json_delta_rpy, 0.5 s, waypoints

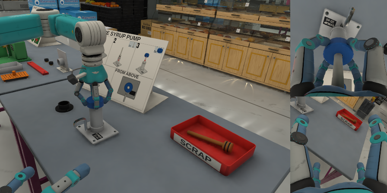R 390 -117 185, 53 80 -30, 72 -61 -34, 126, tips 0 -73 123, 72 0 123, 0 72 123, -72 0 123. L 387 320 116, -1 0 -100, -97 -23 1, 46, tips 0 29 122, 30 0 122, 0 -30 122, -29 0 122. Base. Camera 472 -319 453, 11 89 -45, 99 -10 4

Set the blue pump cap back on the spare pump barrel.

{"right": {"position": {"x": 0.2, "y": 0.2, "z": -0.3}}, "left": {"position": {"x": -0.5, "y": 1.0, "z": -2.1}, "rotation": {"roll": -0.1, "pitch": -0.3, "yaw": -44.5}, "grip": 0.39, "thumb": {"thumb_x": 0.0, "thumb_y": 2.5, "thumb_z": 0.1}, "index": {"index_x": 1.6, "index_y": 0.0, "index_z": 0.4}, "middle": {"middle_x": 0.0, "middle_y": -1.5, "middle_z": 0.5}, "ring": {"ring_x": -2.5, "ring_y": 0.0, "ring_z": 0.4}}}
